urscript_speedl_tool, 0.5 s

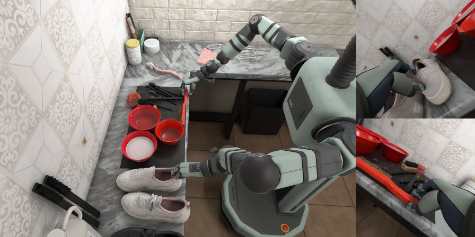R 41 915 899, -24 89 -38, -97 -26 2, 12, tips 13 24 104, 18 49 105, 3 48 105, -11 47 103. L 0 849 397, -48 88 0, 88 48 3, 13, tips 12 -24 104, 20 -48 105, 6 -50 106, -8 -34 55. Camera 1684, 0 78 62, 100 0 0

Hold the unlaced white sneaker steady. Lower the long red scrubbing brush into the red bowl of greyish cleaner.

speedl(in_tool([0.058, 0.037, -0.138, 0.00, 0.00, 0.00]), a=5) # right
rq_move(254) # right
set_thumb([-0.002, -0.005, 0.005]) # right
set_index([-0.001, -0.001, 0.000]) # right
set_middle([0.002, 0.000, 0.000]) # right
set_ring([0.001, -0.003, -0.001]) # right
speedl(in_tool([0.001, 0.000, 0.000, 0.00, 0.00, 0.00]), a=5) # left
rq_move(255) # left
set_thumb([0.000, -0.015, -0.003]) # left
set_index([-0.001, 0.007, -0.002]) # left
set_middle([0.000, 0.006, -0.004]) # left
set_ring([0.000, 0.000, -0.009]) # left
